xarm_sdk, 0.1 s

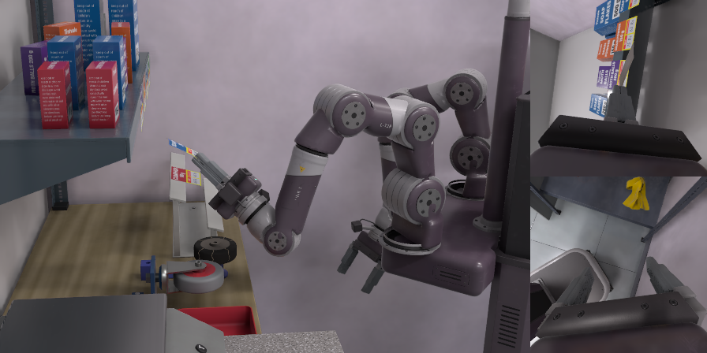R 309 -66 654, 31 41 -86, 91 -39 14, 94. L 398 473 1107, 80 12 59, 50 44 -75, 0. Base. Camera -482 1559 1542, 53 -79 -32, -83 -56 1
right.set_servo_cartesian([309.0, -66.3, 653.6, 170.6, -29.4, 71.6])
right.set_gripper_position(850)
left.set_servo_cartesian([398.2, 472.7, 1107.3, -51.6, 16.9, -68.6])
left.set_gripper_position(0)
base.move(0.0, 0.0, 0.0)

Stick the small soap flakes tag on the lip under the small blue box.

right.set_servo_cartesian([309.0, -66.2, 653.6, 170.6, -29.3, 71.5])
left.set_servo_cartesian([381.8, 520.6, 1127.1, -44.0, 18.7, -65.8])
base.move(-0.1, 0.0, 0.0)
